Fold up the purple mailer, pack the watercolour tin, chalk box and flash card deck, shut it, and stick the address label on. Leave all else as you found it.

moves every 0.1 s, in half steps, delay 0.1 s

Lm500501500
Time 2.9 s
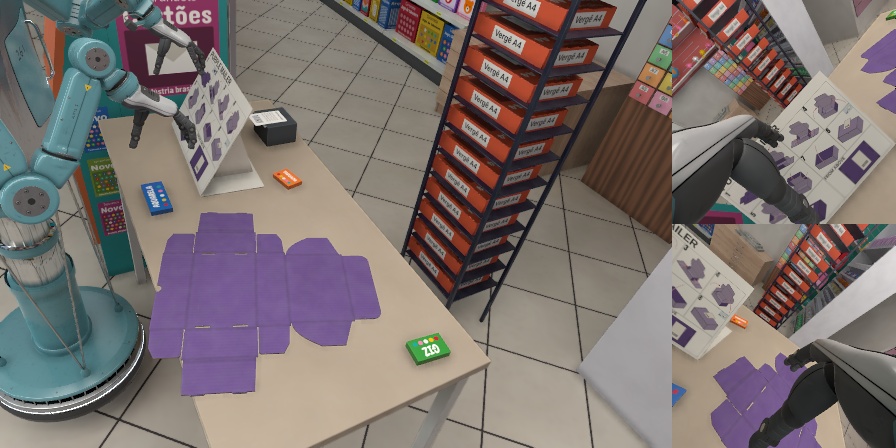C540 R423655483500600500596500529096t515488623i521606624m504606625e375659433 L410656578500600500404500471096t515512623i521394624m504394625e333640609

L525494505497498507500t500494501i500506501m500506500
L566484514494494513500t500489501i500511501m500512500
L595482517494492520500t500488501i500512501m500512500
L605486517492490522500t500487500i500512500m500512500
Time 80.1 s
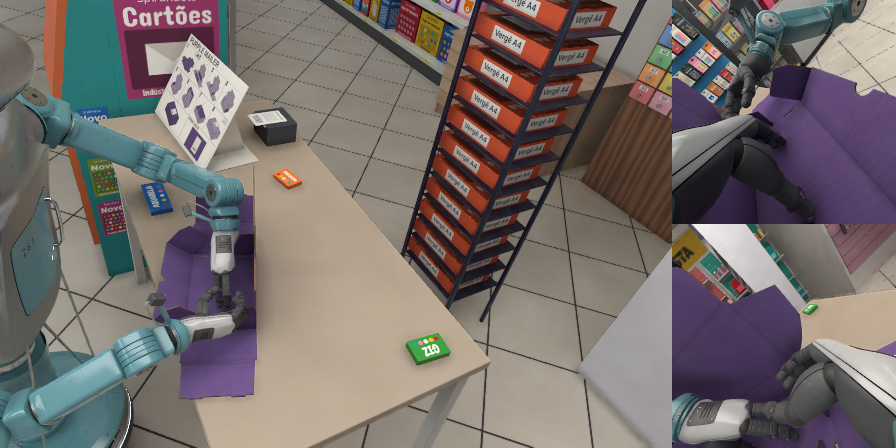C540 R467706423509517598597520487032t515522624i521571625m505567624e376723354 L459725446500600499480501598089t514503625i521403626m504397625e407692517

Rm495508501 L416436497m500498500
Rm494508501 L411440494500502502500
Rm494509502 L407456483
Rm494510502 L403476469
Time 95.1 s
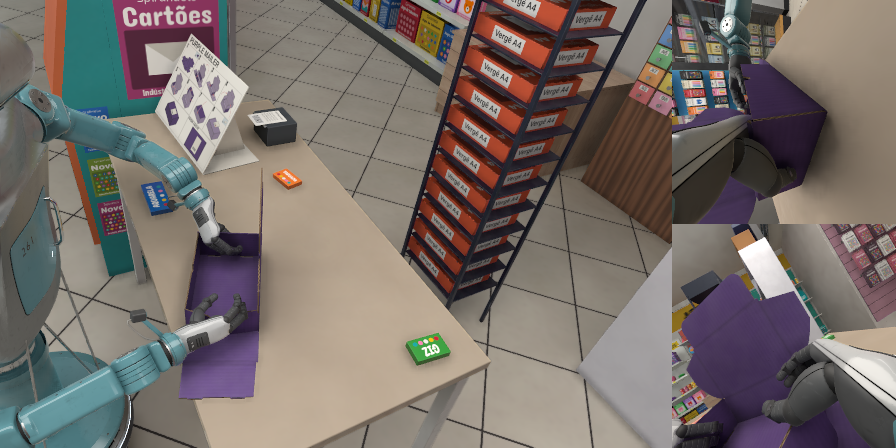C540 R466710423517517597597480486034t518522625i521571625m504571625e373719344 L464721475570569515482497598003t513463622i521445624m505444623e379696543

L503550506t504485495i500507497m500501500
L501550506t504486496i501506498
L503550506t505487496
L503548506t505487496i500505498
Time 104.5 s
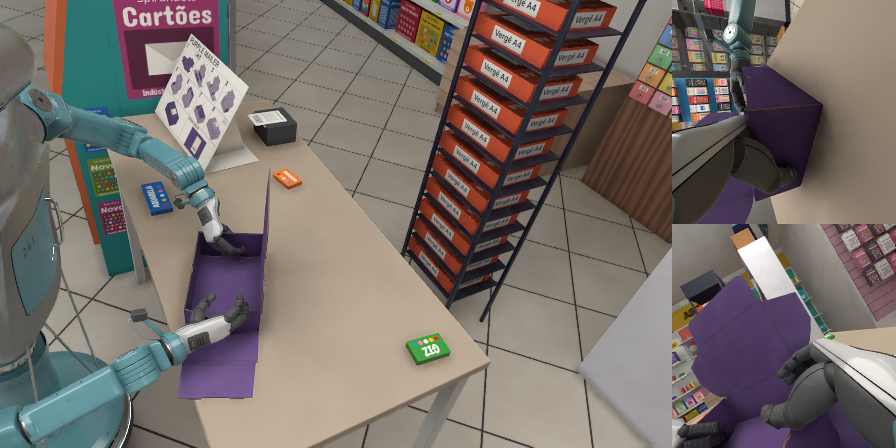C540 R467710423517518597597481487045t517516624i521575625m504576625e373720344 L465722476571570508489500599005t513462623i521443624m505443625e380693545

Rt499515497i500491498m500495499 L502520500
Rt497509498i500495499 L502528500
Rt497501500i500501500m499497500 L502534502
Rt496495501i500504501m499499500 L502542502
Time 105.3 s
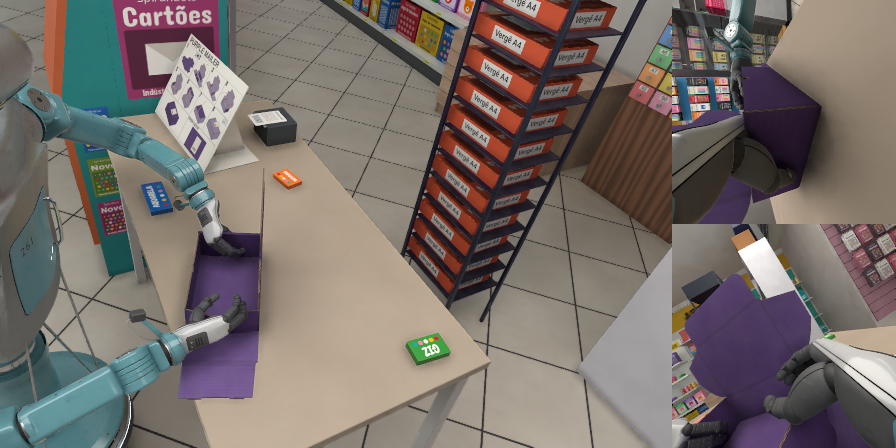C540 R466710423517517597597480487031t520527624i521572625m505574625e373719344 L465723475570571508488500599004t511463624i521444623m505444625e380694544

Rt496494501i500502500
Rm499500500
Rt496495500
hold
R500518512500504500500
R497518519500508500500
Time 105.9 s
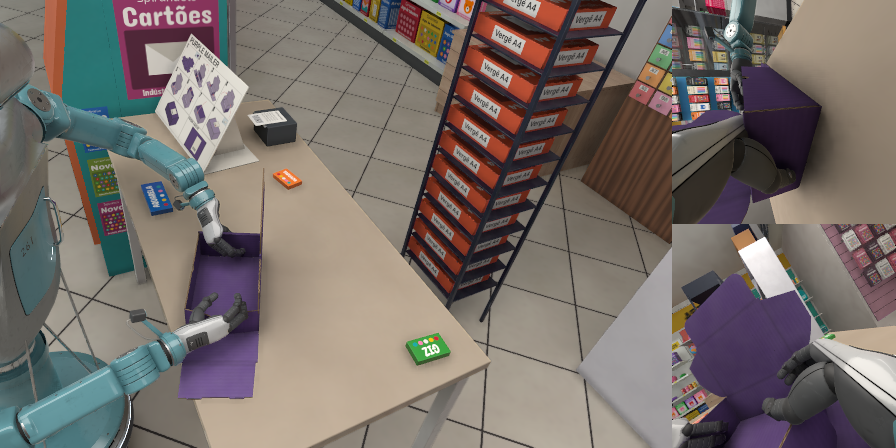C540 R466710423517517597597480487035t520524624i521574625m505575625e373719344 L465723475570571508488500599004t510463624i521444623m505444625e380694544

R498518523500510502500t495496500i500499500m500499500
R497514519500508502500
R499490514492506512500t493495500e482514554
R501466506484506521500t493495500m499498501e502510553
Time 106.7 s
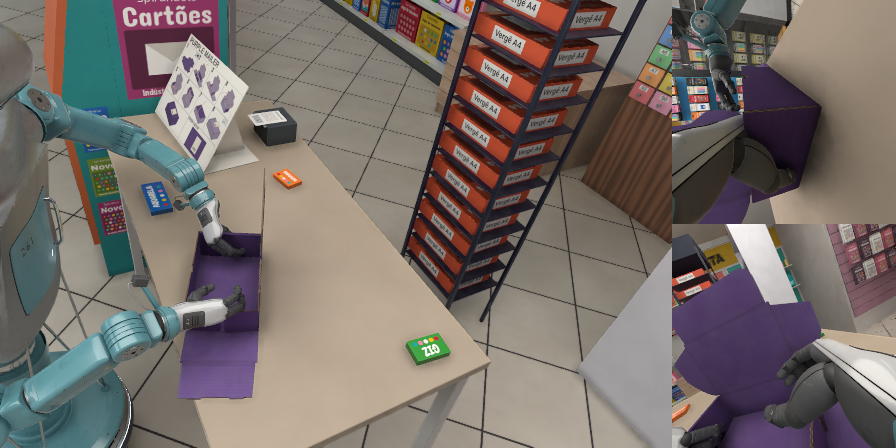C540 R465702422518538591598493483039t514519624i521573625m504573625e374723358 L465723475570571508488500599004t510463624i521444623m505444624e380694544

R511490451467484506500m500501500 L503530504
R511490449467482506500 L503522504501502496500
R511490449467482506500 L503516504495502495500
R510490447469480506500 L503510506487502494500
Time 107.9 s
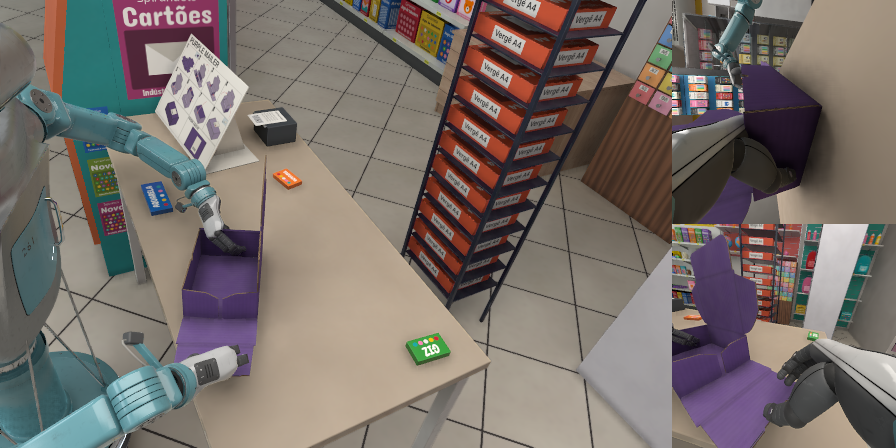C540 R468701377486581556592490538039t515520624i521573625m504574625e393699322 L465722476572570495489518598005t512463623i521443624m505443625e375693548

R495566450512472488500
R488592482523478492500
R485594509526482495500
R487578527522486496500 Lt503487496
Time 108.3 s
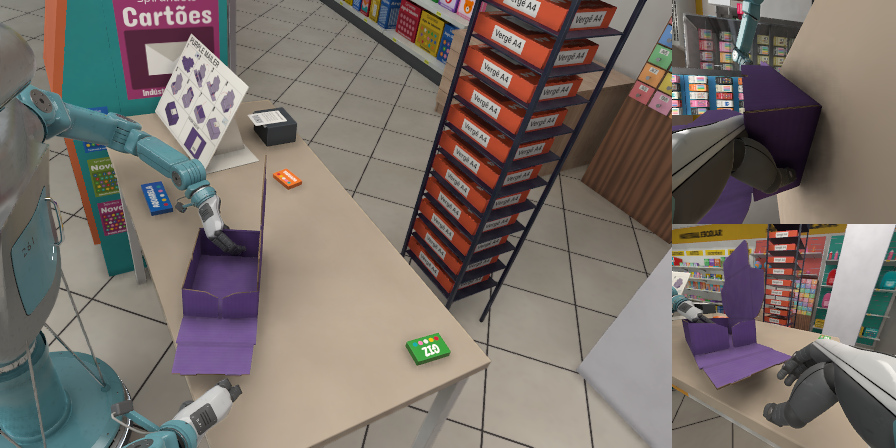C540 R466715368481576562583478552039t515520624i521573625m504574625e389702322 L465722476572570495489518598005t512463623i521443624m505443625e375692548

R490546547512492498500
R494518556
R497502539
R499500514500500500500
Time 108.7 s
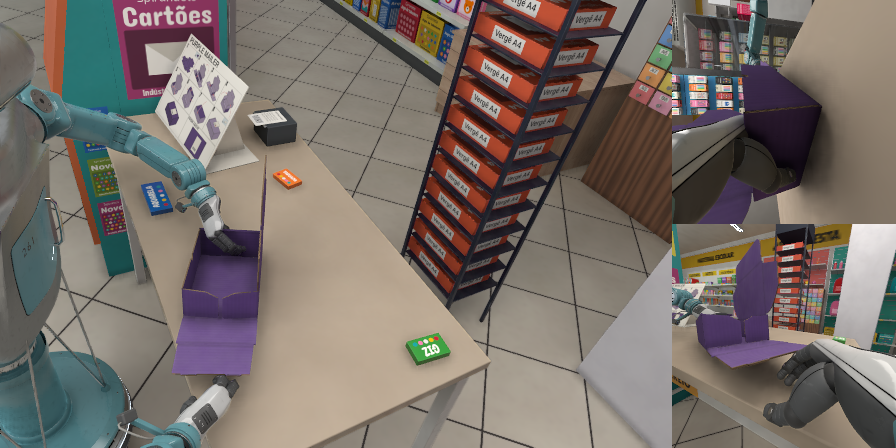C540 R464723378479571567579473554039t515520624i521573625m504574625e387708329 L465722476572570495489518598005t512463624i521443624m505443625e375692548

hold
R502502500
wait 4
R500500500
hold
R500500500
hold
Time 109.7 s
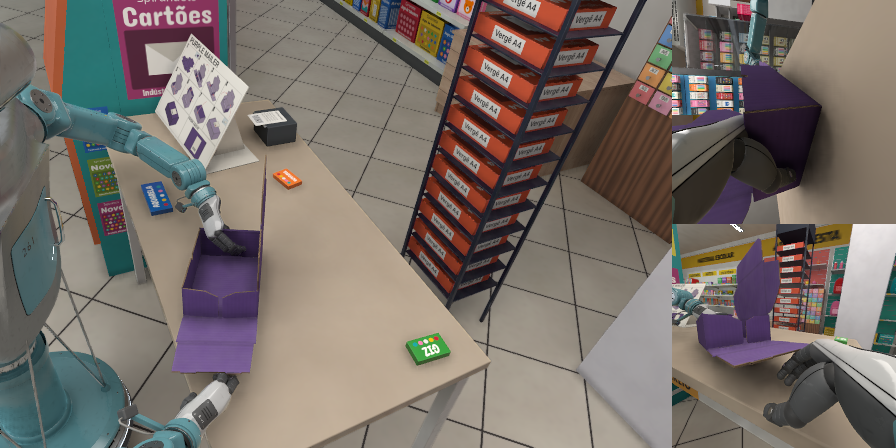C540 R464723378479571567579472554039t515520624i521573625m504574625e387708330 L465722476572570495489518598005t511463624i521443624m505443625e375692548

hold
R490492502498490488500t500495500i500506500m500506500
R481484506498480476500t500491500i500509500m500509500 L502512500502500498500
R483474507496474470500t500492500i500508500 L502512498510500498500
R494470509496474470500i500506500 L503512493520500498500
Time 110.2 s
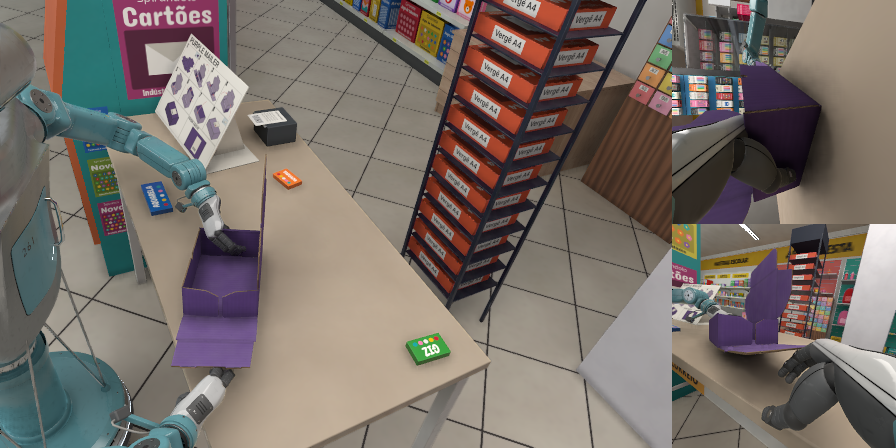C540 R462721379481574564571465561051t515514624i521580625m504580625e386708329 L465722476571570496489517598005t511463624i521443624m505443625e375692548

R503464514496474470500 L502512491526500499500
R503464518497474472500 L502512491526500499500
R504464522497476472500 L501510494516498499500
R505464526497476472500 Lt502487495
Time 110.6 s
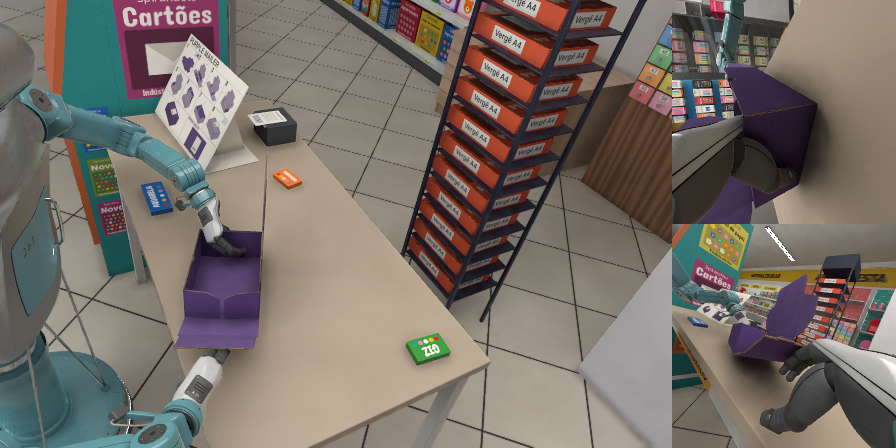C540 R462713381486580559549454574057t515511624i521583625m504582625e391707330 L466723475572569506490502599005t512463624i521443624m505443625e379693545

R505462536496474470500 L500510500
R507460546498474470500i500499500
R504464554499478474500
R503470558498480478500
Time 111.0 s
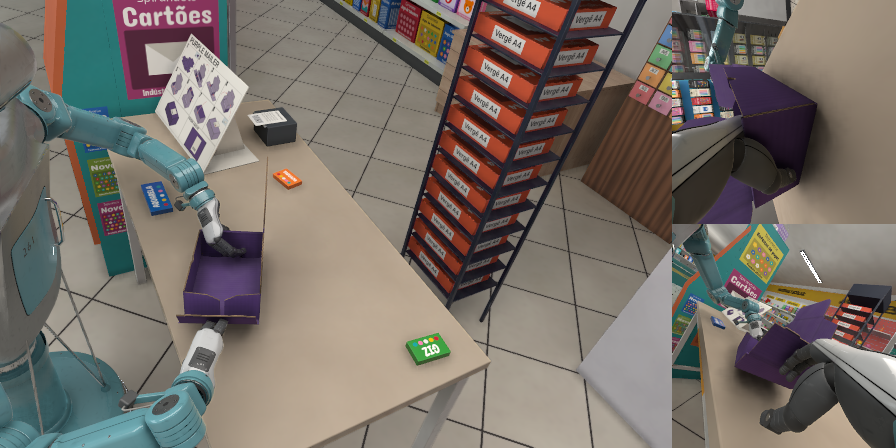C540 R463705389493583556525447581057t515511624i521583625m504582625e398705332 L466723475572569507489501599005t511463623i521442624m505443625e379694545

R504478562496482480500
R504484562497486482500
R500486563497488484500
R500488563492488487500
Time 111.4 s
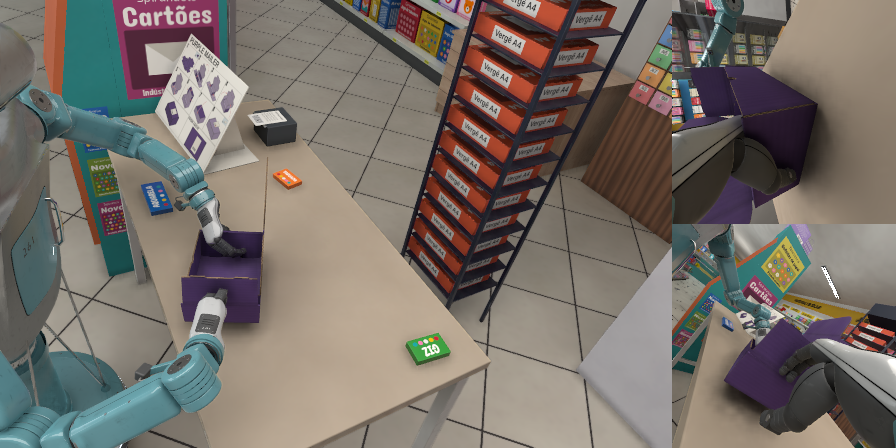C540 R464701402499585553507447585056t515511624i521583625m504582625e405704338 L466723475572569507489501599005t511463623i521443624m505443625e379694545

R500494563478492492500
R499502559467498498500
R498512553464500501500
R497522551462500501500i501509501m500505501
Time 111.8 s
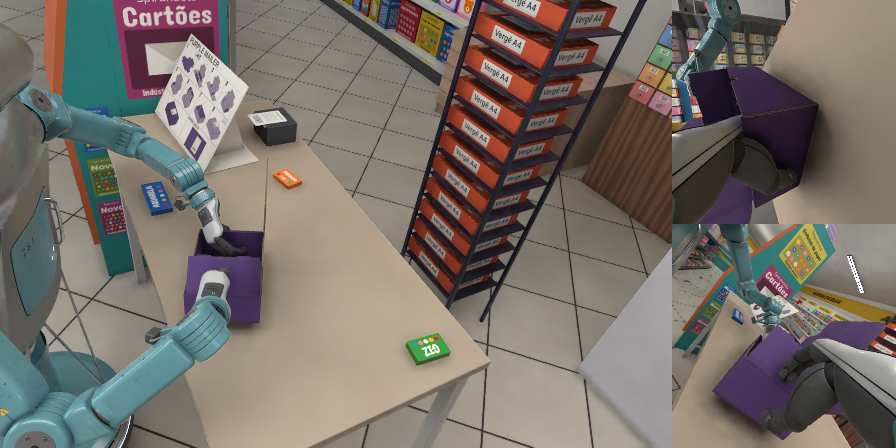C540 R464700412501591541501459591051t515511624i521574625m504579624e412701343 L466723476572569508489500599005t511464624i520444623m505444624e379694545

R498528543462500501500i501511501
R498530531462500501500i500509500m500503501 Li500503499
R500534522461500499500i500507500m500501500
R501538516461500499500i500503500
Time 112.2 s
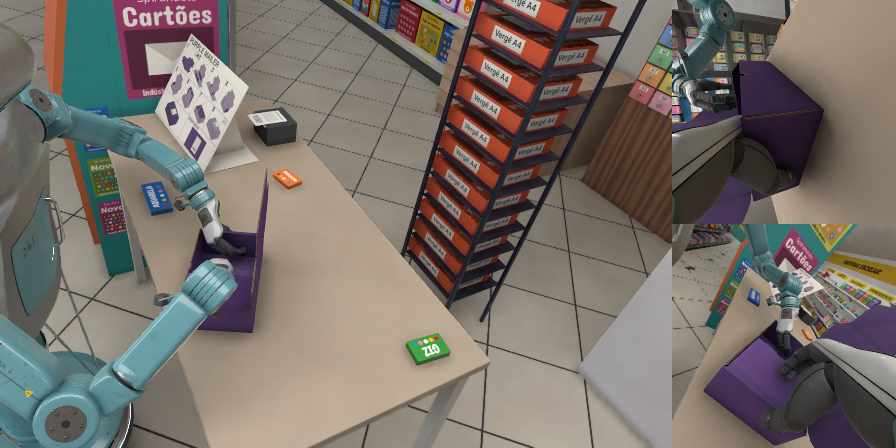C540 R463705420500599514501486599057t515511624i521583626m504583625e420696349 L466723476572569509488500599005t510464623i520445623m505444624e379694545

R500544512462502501500i500498500
R501544508464502501500i500496500
R501528504476500501500
Ri500498500m500500501
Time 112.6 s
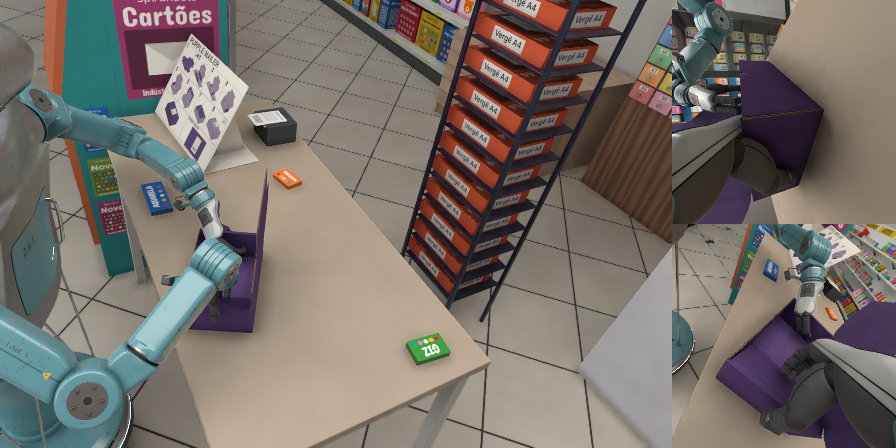C540 R463714422500599484501516599058t515511624i521584625m504583625e425693356 L466723476572569509488500599005t510464623i521445623m505444624e379694545

hold
hold
Rm500499500
R502504498500500498500t500503500i500497500m500497500
R502506498501500486500t500508500i500492500m500491500
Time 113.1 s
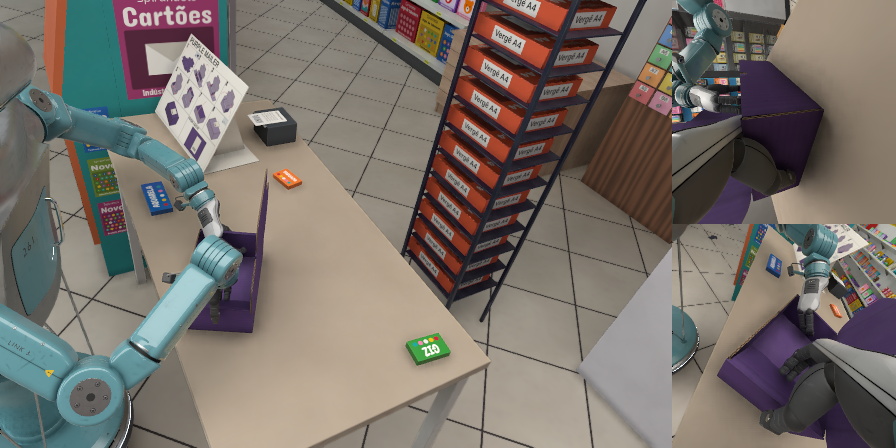C540 R463714422500598483501517598057t515511624i521583625m504583626e426692357 L466723476572569508488500599005t510464623i521445623m505444624e379694545

R501508496505500471500t500512500i500488500
R501510496507500464500t500511500i500495500m500501500
R501510494507500462500t500503500i500499500m500499500
R503510495505500462500t500502499i499496499m500498499
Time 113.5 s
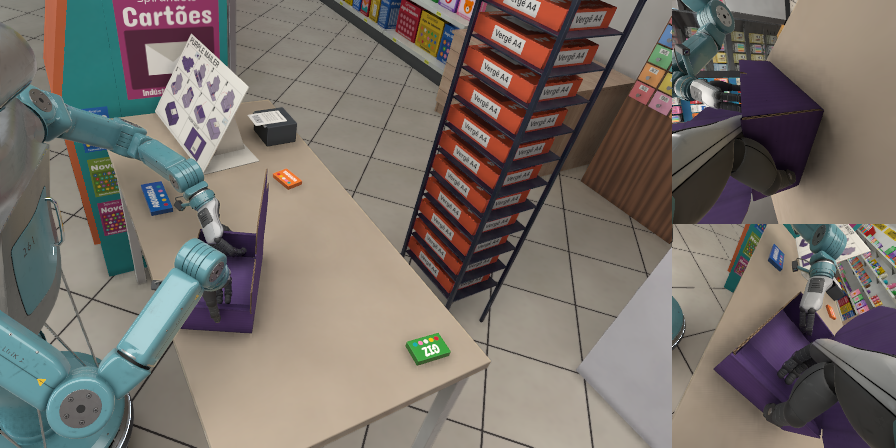C540 R464715421516598486504514599040t515521624i522575626m504577626e422695352 L466723476571569508488500599005t510464623i521445623m505444625e379694545

R503512495503500463500
R503514493503498463500t500504499i500494499m500495499
R504516491503498463500
R504516491503498461500i500495500e456526472
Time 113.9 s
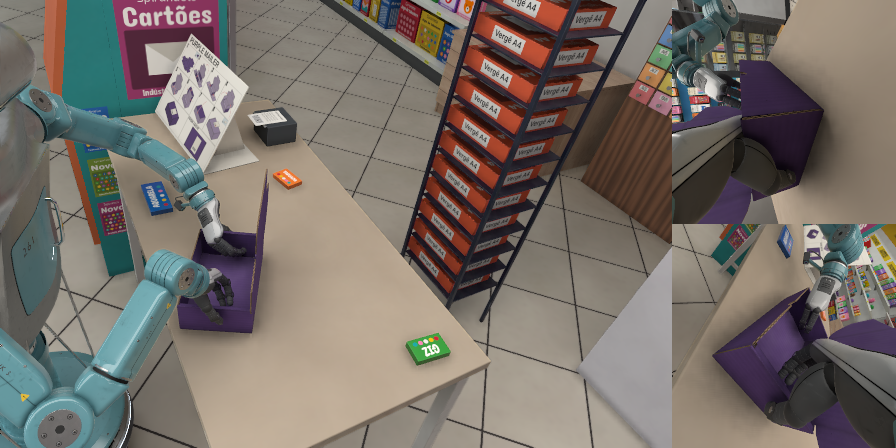C540 R465717421542590489506510599037t515523624i521574625m504575625e415699345 L466723476572569508488500599005t510464623i521445623m505444625e379694545

R504518491503496463500t500502500m500498500
R504522491504498465500t500502500i499496500m500498500
R504524491505498471500t500502500m500498500
R503518493503498481500t500503500i500496500m500498500
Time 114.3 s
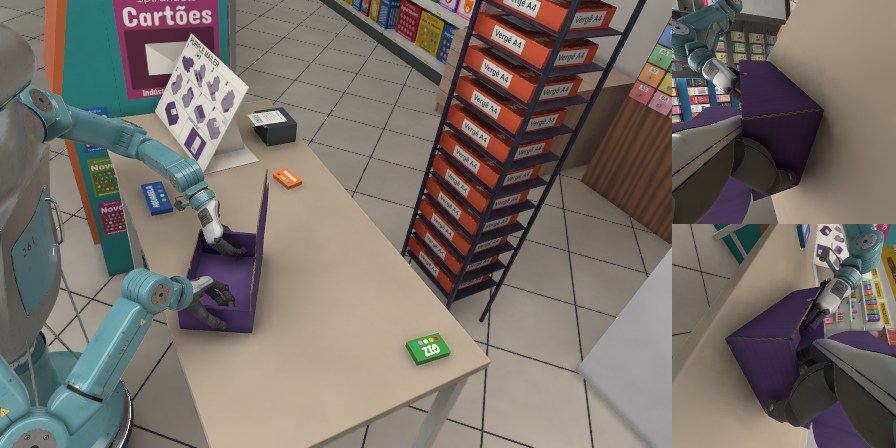C540 R466720419564576492506505600030t515526623i521570625m504572625e406704339 L466723476571569508488500599005t510464623i521445623m505444625e379694545

R503508495t500504499i500495499m500497500
Rt500505499i500494499m500497500
R502502500500500500500t500505499i500493499m500497500 L502500500500500500500
Rt500505499i500492498
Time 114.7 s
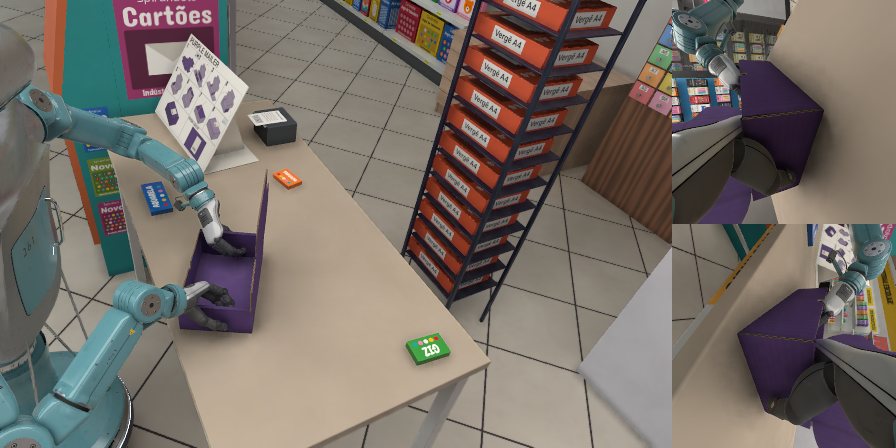C540 R466721419571570494506503600025t515530623i521569625m504569625e402706337 L466723476571569508488500599005t510464623i521445623m505444625e379694544

Rt501506499i500491499m500497500
Rt501508498i500491498m500497499 L500502500
Rt501510498i500490498m500497499
Rt501511497i500489497m500497499 Lt504485496
R502502498t501512497 L498504500t506475490i500511496m500509496
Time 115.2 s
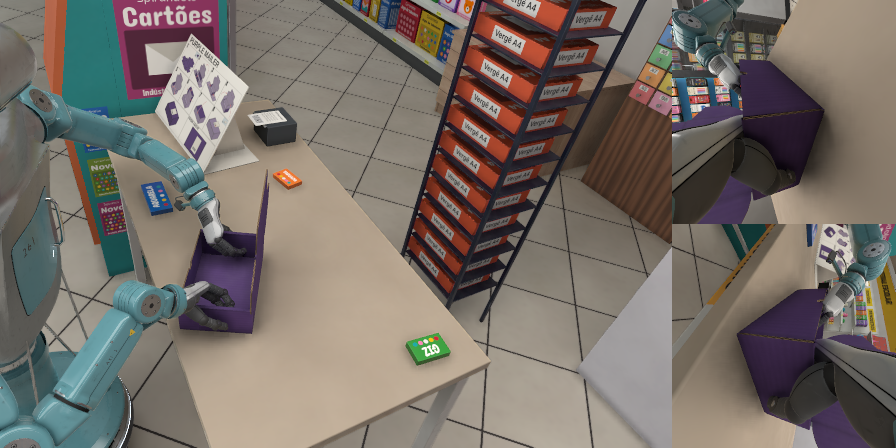C540 R466721419571570494505502600021t516530623i521568625m504566624e402706337 L466723476571570509488500599005t510464623i521444623m505443625e379694544

R503504495496502503500t501513496i500488497m500497499 L498508500t507467484i499516492m500512494
Rt501514496i500487497 L498508498500502500500t507467484i499517492
Lt507467484m501513494
Rt501515495i500486496m500496498
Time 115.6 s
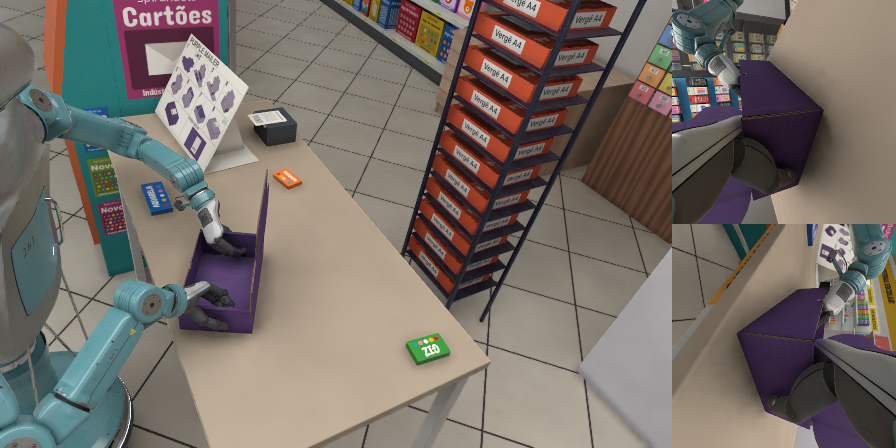C540 R466721419570571494506503600020t516531623i521568625m504565624e403705337 L466723476571570509488500599003t510463623i521445623m504443625e379694544

Lt508466483
Rt501517495i500484496m500495499 Lm500513493
L500500500500500500500
Rt501519494i499483495
Rt502520493m500495498
Rt502521492i499482494 L500502500
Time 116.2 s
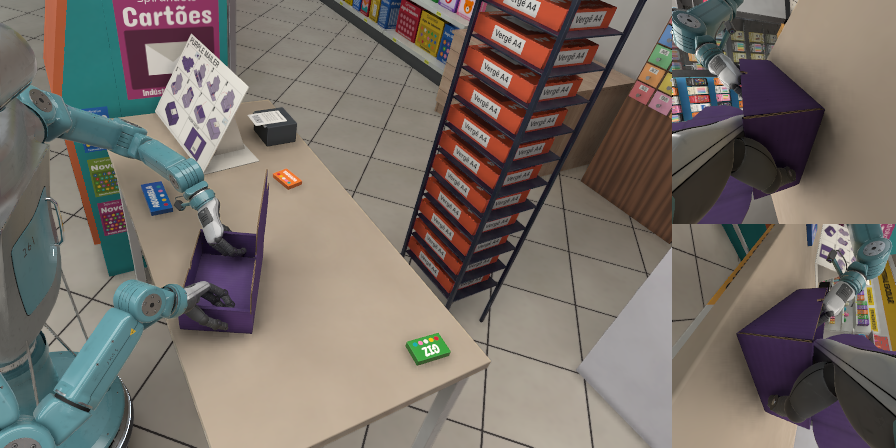C540 R466721419570571494506503600019t516532623i521567625m504565625e403705337 L466722476572569509488500599003t511462623i523445623m506444625e379694544

L500500500500500500500
Rt502522491i500481494m500494498
hold
Rt502524490i500480493
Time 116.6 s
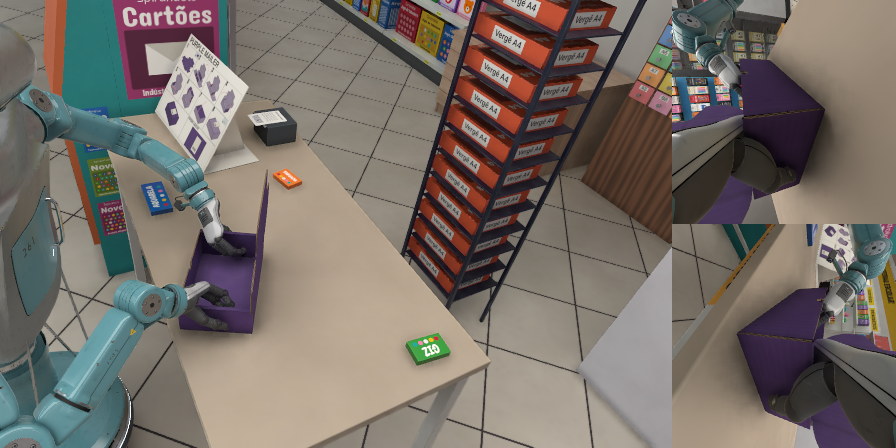C540 R466721419570571494506503600018t516532623i521567625m504564624e403705337 L466722476572569509487500599003t511462623i523445623m506443625e379694544

Lt506471487i497513494m499512494
Rt502525489i499479492m501493497 Lt502487496i499506498m499505498
Lt500501500i501500500m501500500
Rt503528488i499477492m500491497 Li501499500m501499500
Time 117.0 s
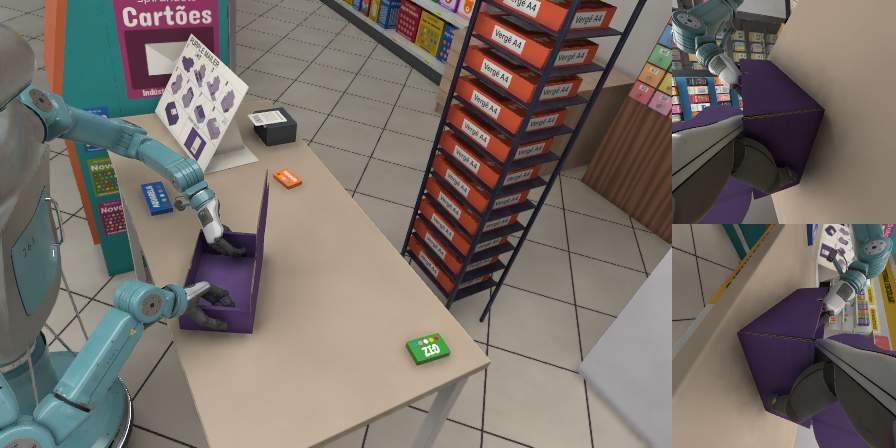C540 R467721418570571493506503600016t516533623i521565625m504563624e403705337 L466722476571569509488500599004t511463624i521445624m505443625e379694544

Rt503528488 Lt500501500i501498500m501498500
Rt503528487m500493498 Lt500501500i500498500m500498500
Rt503527487i499483493m500493498 Lt501503499i501495500m500496500
Lt503509500i500491501m499492500
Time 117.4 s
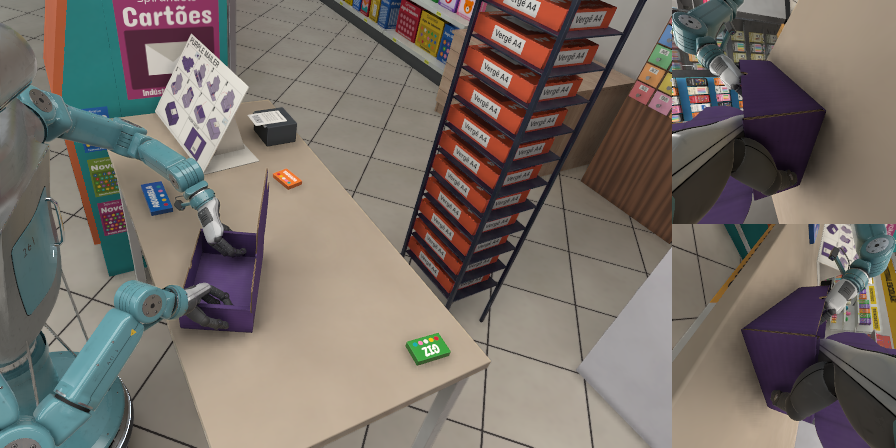C540 R467721418570571492507504600004t516539621i521557623m504559623e403705337 L466722476572569509488500599009t511466624i523443624m506441625e379694545

Ri498482493m501492498 Lt504509500i499492501
Ri497482492 Lt504508500i498495501m498495500
Lt503505500
R499502504500500500500 Lt502502500
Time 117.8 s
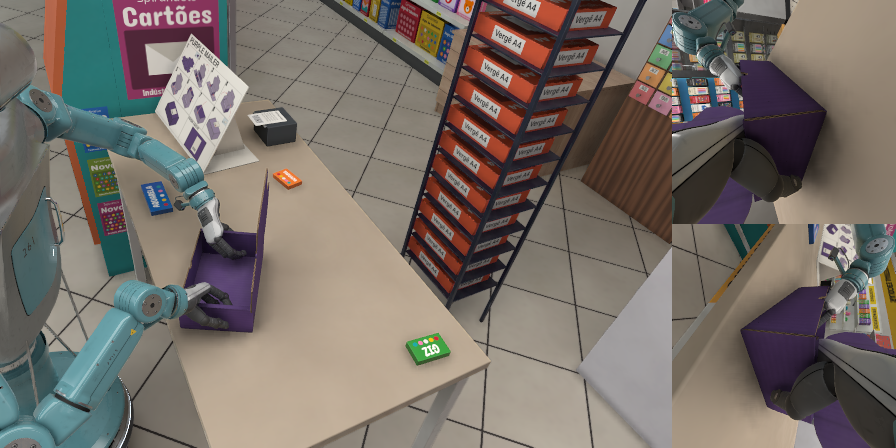C540 R467721418570571493506504600004t516539622i523557624m505558624e403705337 L466722476572569509488500599025t514474624i523434625m505434625e379694545

hold
Lt501499500i500499500
hold
Lt500498500
Rt503528486 Lt499498500
Lt499497500
L500502500500502500500
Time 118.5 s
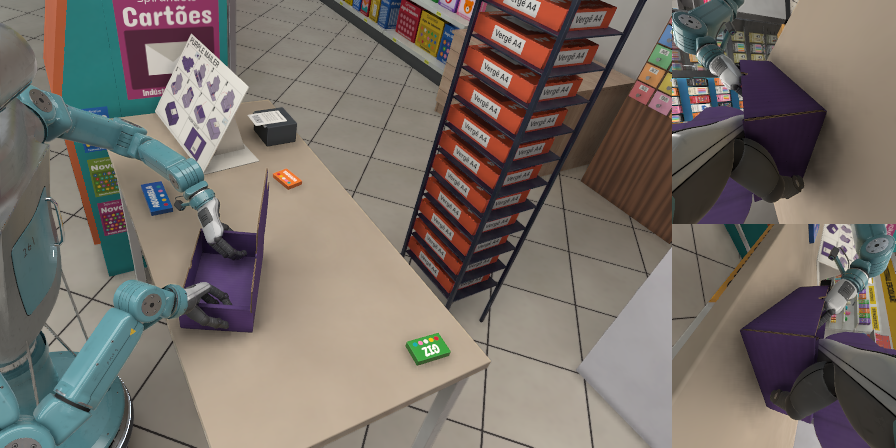C540 R467721418570571492507504600004t516538622i524556624m505558624e402705337 L466722476572569509488500599028t517476624i522433625m504433625e379694545

hold
L500500502t499499501
hold
hold
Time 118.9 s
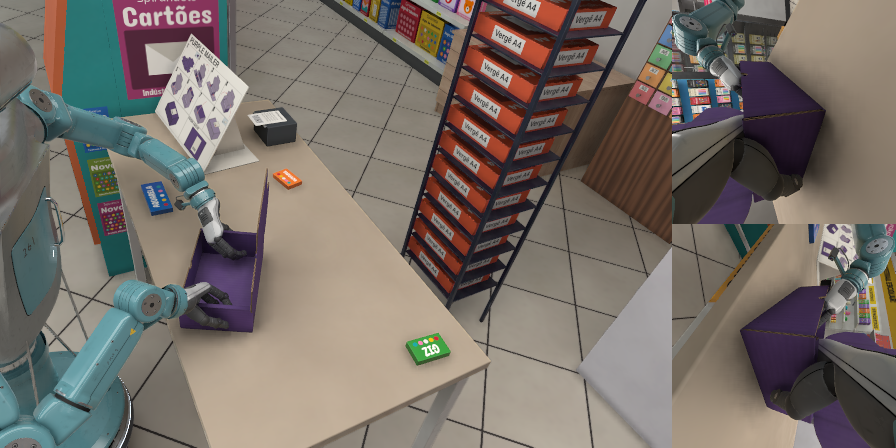C540 R467721418570571492507504600004t516538622i524556624m505558624e402705337 L466722476572569508489500599026t515474624i522433625m504433625e379694545

hold
R498514500t503525488i496484492m500494497 L498472498500500510500
R500524498t503521491i496487494m499496498 L496444501498500521500
R499532496t503517493i498489496m499497499 L498428502497500525500
R502538498t504515495i500492497m500498499 L500428502497500527500
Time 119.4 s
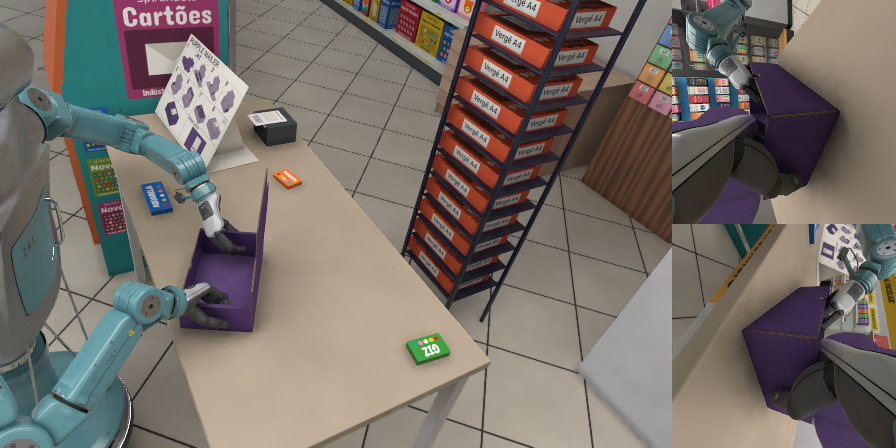C540 R467722418571570493506503600004t515538622i520557624m505558624e402706337 L465717476567574507489500599026t515473625i522433625m504433625e382690546

R502544498t503512496 L502424502497502527500
R501548496t504512496 L502426502499502525500
R501546496t504511496i500493497 L502454502499502516500
Rt505511497i500494498m500499500
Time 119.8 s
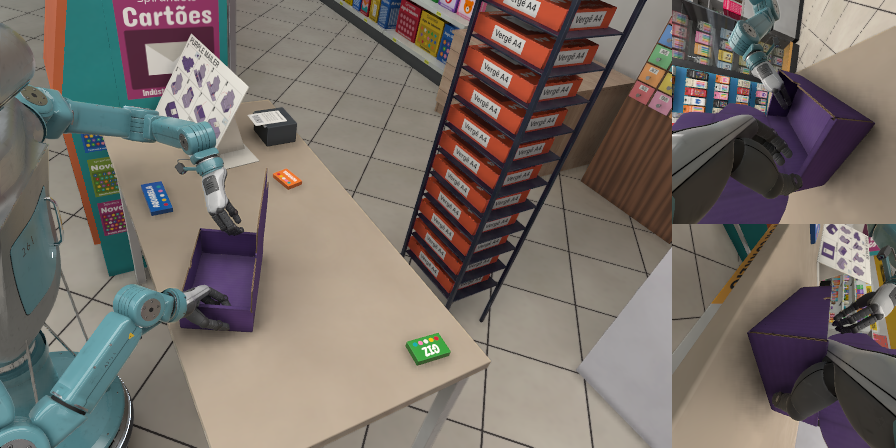C540 R466723418570571494507502600005t512537622i520556624m505558624e401706337 L464701476552585505490500599026t515473625i522433625m504433625e392682545

R503540495
R503536495t505510497
R503522495t505512496i500493498m500497499
R503510495
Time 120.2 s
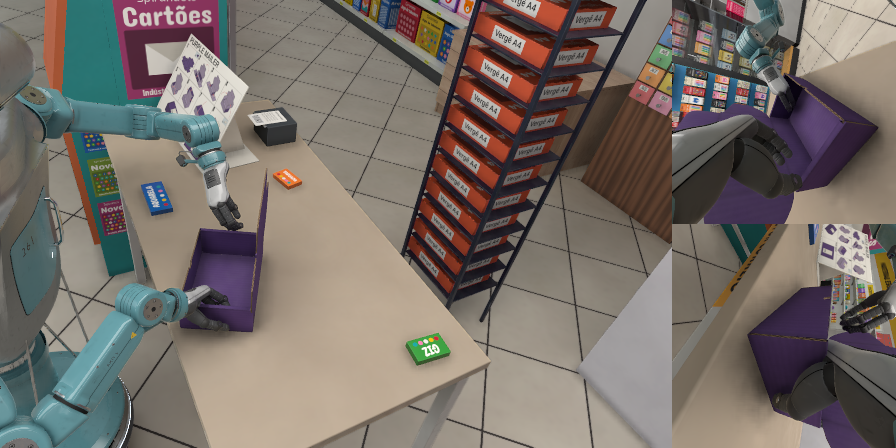C540 R466724418568573493507503600006t511537622i520556624m505558624e402706337 L464699476550587505490500600026t515473625i522433625m504433625e393680545

R503510495t505512497
R503510495
hold
hold
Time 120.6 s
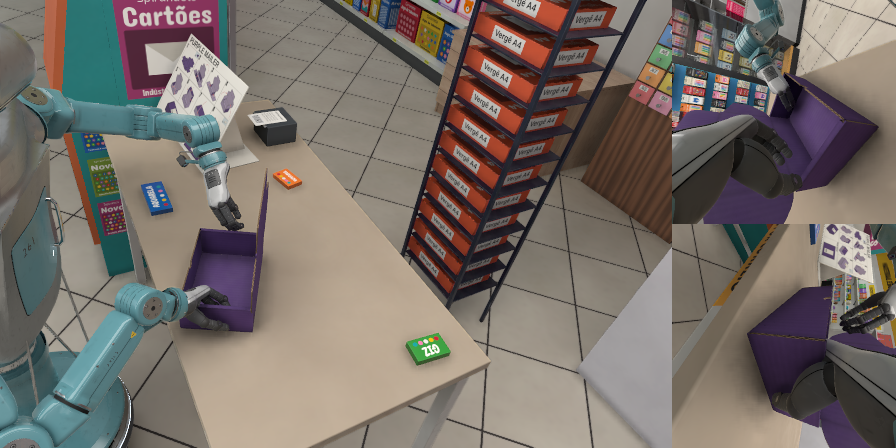C540 R466724418569572493507504600005t512537623i521557624m505558624e402706337 L464699476550587505490500600026t515473625i522433625m504433625e393680545

hold
Le500480510
Le501462518
L502500500e502452522
Le502452520
